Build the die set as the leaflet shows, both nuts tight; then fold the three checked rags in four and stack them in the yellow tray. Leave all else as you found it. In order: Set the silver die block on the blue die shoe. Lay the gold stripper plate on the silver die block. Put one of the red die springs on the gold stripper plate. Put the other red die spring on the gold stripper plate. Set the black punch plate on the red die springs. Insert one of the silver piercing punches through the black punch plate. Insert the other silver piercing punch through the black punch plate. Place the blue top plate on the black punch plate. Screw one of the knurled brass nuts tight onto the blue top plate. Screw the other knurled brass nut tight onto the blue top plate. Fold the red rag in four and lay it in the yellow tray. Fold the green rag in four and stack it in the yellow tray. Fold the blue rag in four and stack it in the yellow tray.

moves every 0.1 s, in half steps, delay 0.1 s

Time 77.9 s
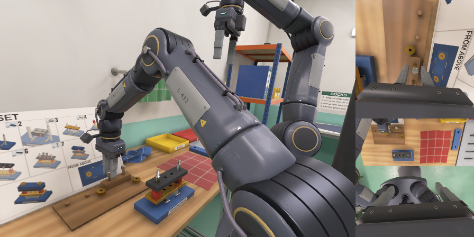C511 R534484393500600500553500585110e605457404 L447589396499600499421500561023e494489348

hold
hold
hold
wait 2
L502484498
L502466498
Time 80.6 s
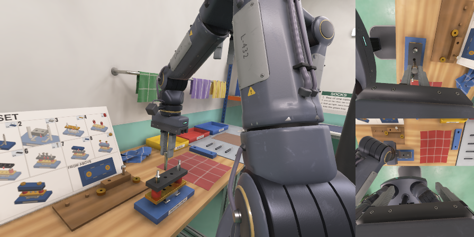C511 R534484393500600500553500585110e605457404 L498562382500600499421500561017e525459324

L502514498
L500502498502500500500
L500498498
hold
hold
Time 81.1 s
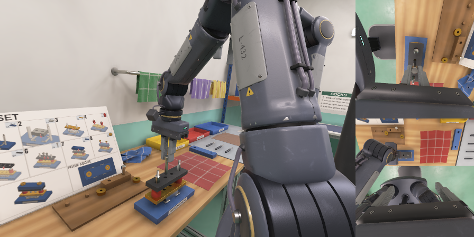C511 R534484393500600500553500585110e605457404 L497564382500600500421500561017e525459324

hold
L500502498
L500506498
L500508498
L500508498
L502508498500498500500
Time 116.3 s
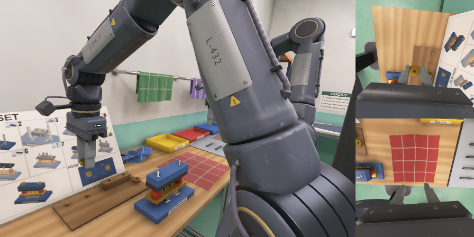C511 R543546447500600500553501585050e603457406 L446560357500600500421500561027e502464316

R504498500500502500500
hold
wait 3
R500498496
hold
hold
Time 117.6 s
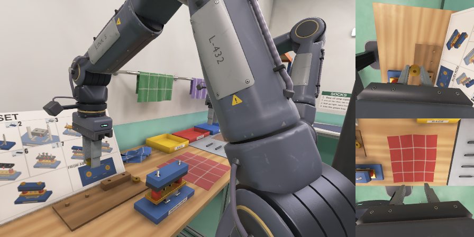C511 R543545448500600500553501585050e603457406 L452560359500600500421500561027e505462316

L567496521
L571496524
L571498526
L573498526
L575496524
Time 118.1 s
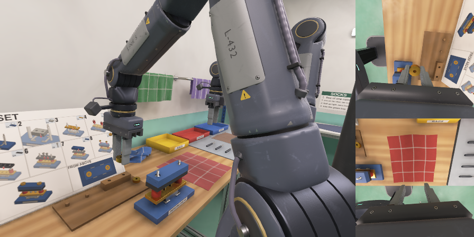C511 R543545448500600500553501585050e603457406 L470560366499600500421499561027e513459315

L575496524
L571496524500500498500
L569498525
L559508519
L543518514
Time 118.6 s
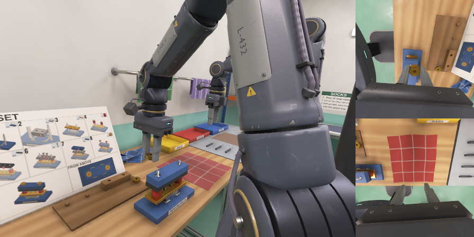C511 R543545448500600500553501585050e603457406 L489560373500600500421500561027e521457316

L524522505
L508520500
L502512498
hold
hold
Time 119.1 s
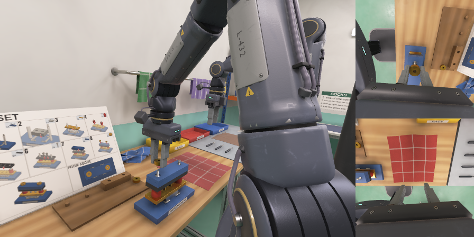C511 R543546448500600500553501585050e603457406 L492564374500600500421500561027e521458319

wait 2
L500500498
L500502498
L500504498
L500504496
L500504496
L500504498
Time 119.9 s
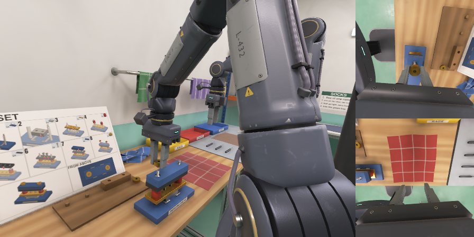C511 R543546448500600500553501585050e603457406 L491565374500600500421500561027e521458320

L500504498
L500504498
L500504498
L500504498
L500504498
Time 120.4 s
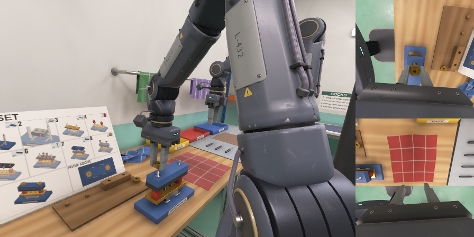C511 R543546448500600500553501585050e603457406 L491567374500600500421500561027e521459321

L500506498
hold
L502504496
L502504498
L500504498
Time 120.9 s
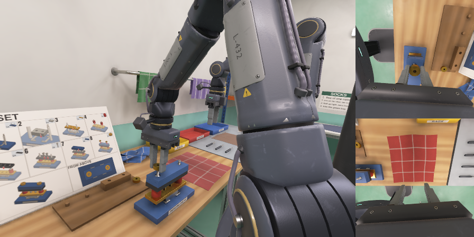C511 R543546448500600500553501585050e603457406 L491568374500600500421500561027e520459322

L500504498
L500504498
L500504498
L500504498
L500506498
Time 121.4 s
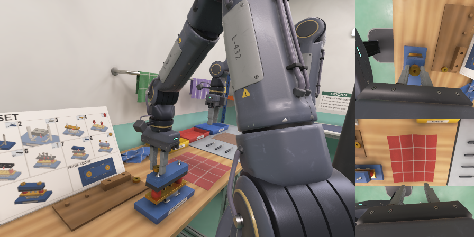C511 R543545448500600500553501585050e603457406 L491570374500600500421500561027e520459323

L500504498
L500502498
hold
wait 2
L500500498
hold
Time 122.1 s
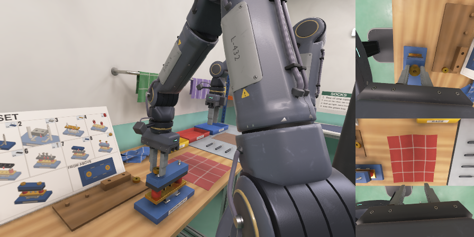C511 R543545448500600500553501585050e603457406 L491571374501600500421501561027e520460323

L498502498502498502500
L500502498
L500498498500500500500
hold
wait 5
L500500498500514502500
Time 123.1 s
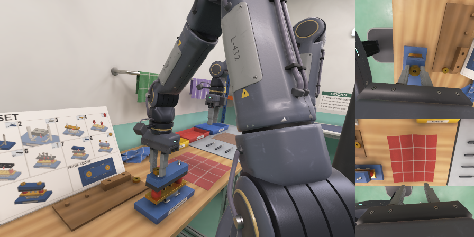C511 R543546448500600500553501585050e603457406 L491571374500600500420500560027e520460323

L500500498500536502500
L500502498500560500500
L500502498500580500500
L500502498500590500500
L500502498500590500500
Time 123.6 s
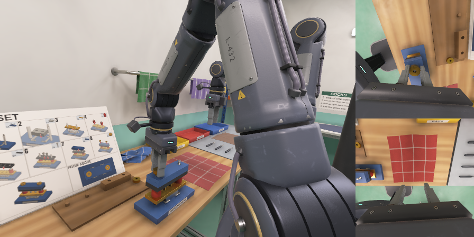C511 R543546448500600500553501585050e603457406 L491571374500600500459500591027e514460321

L500502498500592500500
L500502496500594500500
L500500496500594500500
L500500496500592500500
L500502496500592500500
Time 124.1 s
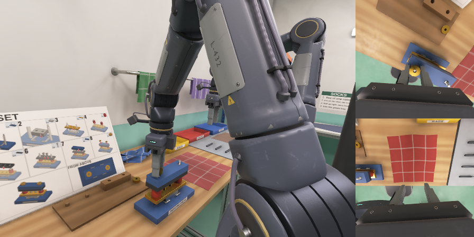C511 R543546448500600499553501585050e603457406 L491571374500600500542500591027e507461317

L500502496500592502500
L500502496500592502500
L500500496500594500500
L500502496500592500500
L498502496500592502500
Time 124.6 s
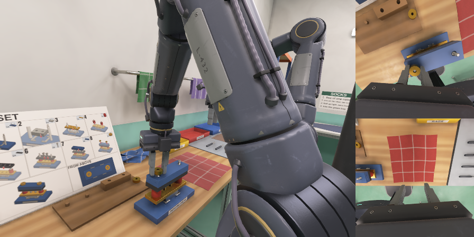C511 R543546448500600500553501585050e603457406 L491571374500600501596500526027e500463313

L498500496500592502500
L498500496500594502500
L498502496500592502500
L498502496500590502500
L498502496500590502500
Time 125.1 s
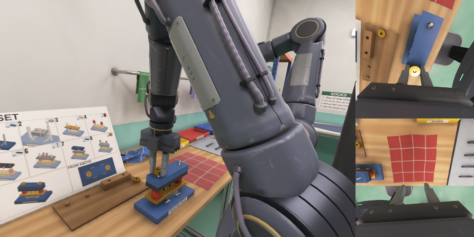C511 R543545448500600500553501585050e603457406 L492571374500600500583500444027e494466311

L498500496500592502500
L498502496500592502500
L498502496500592502500
L498502496500582502500
L498500496500566502500
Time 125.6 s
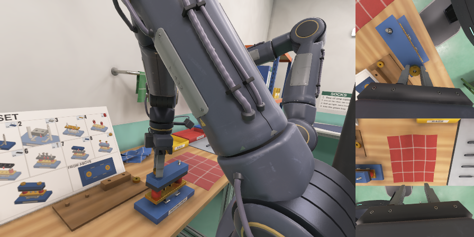C511 R543545448500600500553501585050e603457406 L492572374500600500513500401027e488470308

L498500496500542500500
L498500496500518500500
hold
hold
L498500496500500502506
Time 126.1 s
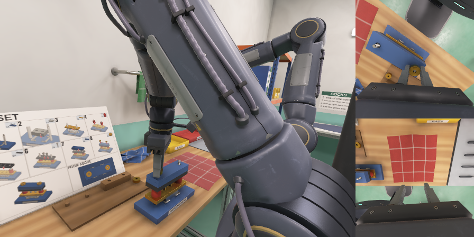C511 R543545448500600500553501585050e603457406 L492572374500600500486500401027e487471308

hold
hold
L498500496500498500500
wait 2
L498500496500502500500
L498500498500512500500
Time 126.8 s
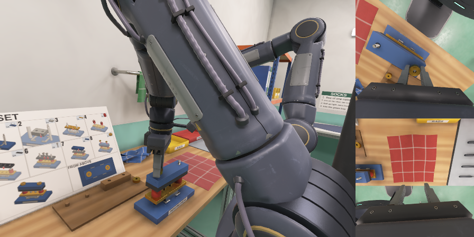C511 R543546448500600500553501585050e603457406 L492572374500600500485500401028e487471308

L498500498500524502500
L498500496500530502500
L498500496500530500500
L498500496500530500500
L498500496500532500500
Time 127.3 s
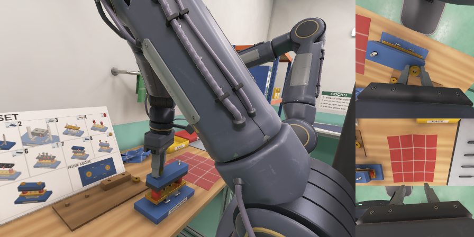C511 R543546448500600500553501585050e603457406 L492572374500600500460500408028e485472307

L498500498500532502500
L498500498500530502500
L498500498500530500500
L498500496500530500500
L498500496500530500500
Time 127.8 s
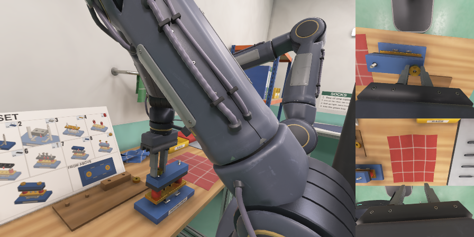C511 R543545448500600500553501585050e603457406 L492572374500600500435500424028e483474306

L498500496500530500500
L498500496500530500500
L498500496500530500500
L498500496500530502500
L498500496500532502500
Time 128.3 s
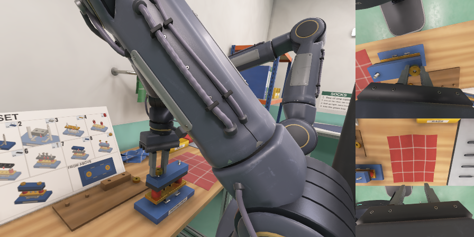C511 R543546448500600500553501585050e603457406 L491572374500600500416500445028e481475306

L498500496500530500500
L498500496500528500500
L498500496500516500500
hold
hold
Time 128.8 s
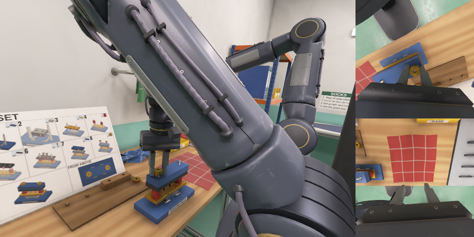C511 R543546448500600500553501585050e603457406 L491572374500600500407500462028e480477305

L500498498500500500515
hold
hold
hold
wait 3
L502500498500488500500
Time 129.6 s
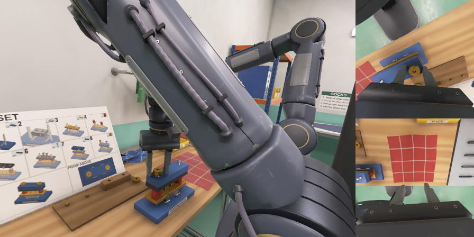C511 R543545448500600500553501585050e603457406 L491571374500600500407500462043e480476305

L502500498500446500500
L502500498500402500500
L504498498500384500500
L502498500502382500500
L500498500500382500500
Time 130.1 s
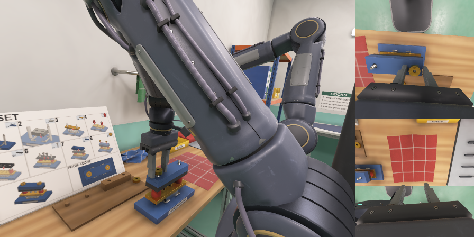C511 R543545448500600500553501585050e603457406 L492572374500600500456500410043e486471307

L500498498500382500500
L500498498500378500500
L500500498500378500500
L500498498500382500500
L502498498500384500500
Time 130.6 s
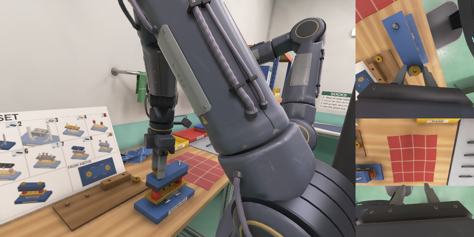C511 R543545448500600500553501585050e603457406 L491572374500600501561501421043e494467310

L502498498500380500500
L502500498500380500500
L500498498500380500500
L500498498500390500500
L500498498500436500500
